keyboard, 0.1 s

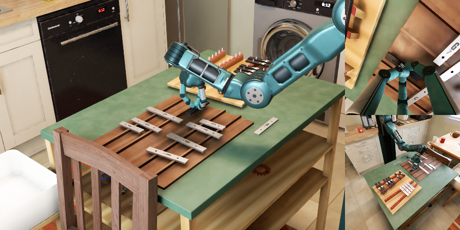R 50 757 1441, 9 98 16, -57 19 -80, 10, tips 0 8 143, 13 7 153, -14 8 153. Base. Camera 802, -2 48 87, 100 5 0

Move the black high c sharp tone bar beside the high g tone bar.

> d1 f5 i1 e1 x1
